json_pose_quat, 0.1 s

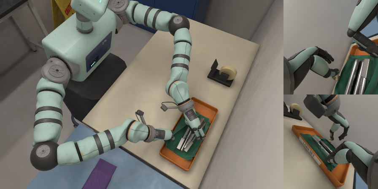R 584 -143 58, 13 34 -93, 91 32 25, 0, tips 9 40 104, 15 39 104, 1 43 108. L 681 -96 97, 43 -10 -90, -75 51 -42, 28, tips 13 -19 104, 18 -59 105, 4 -61 105. Base. Camera 654 -457 883, -28 44 -85, 85 52 -1
{"right": {"position": [0.584, -0.143, 0.058], "rotation": [0.042, -0.554, -0.812, -0.180], "gripper": 0.000, "thumb": [0.009, 0.040, 0.104], "index": [0.015, 0.039, 0.104], "middle": [0.001, 0.043, 0.108]}, "left": {"position": [0.681, -0.096, 0.097], "rotation": [0.169, -0.470, 0.852, -0.154], "gripper": 0.028, "thumb": [0.013, -0.019, 0.104], "index": [0.018, -0.059, 0.105], "middle": [0.004, -0.061, 0.105]}, "base": [0.000, 0.000, 0.000]}

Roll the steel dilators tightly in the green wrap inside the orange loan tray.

{"right": {"position": [0.585, -0.143, 0.058], "thumb": [0.014, 0.053, 0.099], "index": [0.016, 0.030, 0.100], "middle": [0.004, 0.034, 0.103]}, "left": {"position": [0.673, -0.080, 0.098], "rotation": [0.166, -0.516, 0.830, -0.135], "gripper": 0.034, "thumb": [0.013, -0.016, 0.104], "index": [0.018, -0.063, 0.105], "middle": [0.004, -0.062, 0.105]}}
